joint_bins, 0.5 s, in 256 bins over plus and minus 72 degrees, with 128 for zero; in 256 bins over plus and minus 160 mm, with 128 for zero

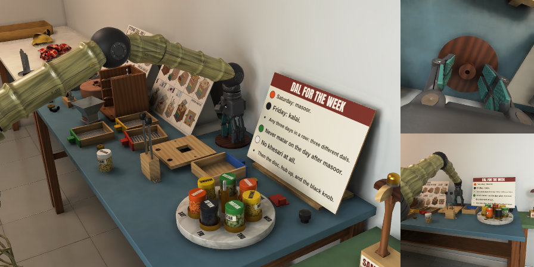R joints 113 -8 2 49 1 -64 8, 1000 -85 27, 0 0 -100, 0 100 0, 62. Torso joints 522. Base. Camera 176 -1436 757, 41 81 -41, 88 -47 -4

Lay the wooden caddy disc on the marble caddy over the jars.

128 128 128 128 128 128 128 55 128 128 128 128
